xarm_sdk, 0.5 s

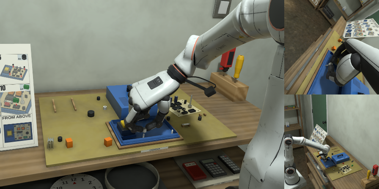R 489 -38 862, 20 -4 -98, 18 98 -1, 0, tips 25 52 154, 26 80 157, 9 64 89, -14 61 80, -31 60 72. Base. Camera -108 389 1310, 75 -52 -41, -53 -84 9
arm.set_servo_cartesian([489.4, -38.3, 862.3, -179.6, 12.0, 170.0])
arm.set_gripper_position(0)
arm.move_thumb(24.6, 51.7, 154.0)
arm.move_index(26.3, 80.2, 156.6)
arm.move_middle(9.1, 63.9, 89.4)
arm.move_ring(-13.9, 60.6, 79.9)
arm.move_little(-31.3, 59.8, 72.4)
base.move(0.0, 0.0, 0.0)

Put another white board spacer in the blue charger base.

arm.set_servo_cartesian([490.6, -38.7, 851.4, -179.6, 12.0, 169.5])
arm.move_thumb(24.9, 56.2, 152.4)
arm.move_index(27.1, 75.5, 154.6)
arm.move_middle(9.1, 64.0, 89.4)
arm.move_ring(-14.0, 60.8, 79.8)
arm.move_little(-30.8, 59.8, 72.2)
